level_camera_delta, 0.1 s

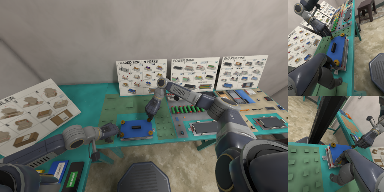R 64 586 324, -1 100 0, -57 0 -82, 17, tips 15 21 124, 16 64 124, 7 44 74, -10 40 66, -21 39 59. L -168 586 183, 0 100 0, -77 0 -64, 17, tips 15 -21 125, 16 -63 124, 6 -43 74, -10 -40 66, -21 -39 60. Base. Camera 666, 0 76 65, 100 0 0

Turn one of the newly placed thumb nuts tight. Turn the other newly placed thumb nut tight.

R496500486500500500503t500500500i500506501m500500500r500500500l500500500 L506500515500500500504t500500500i498491502m500500499r500500500l500500500 B500500500
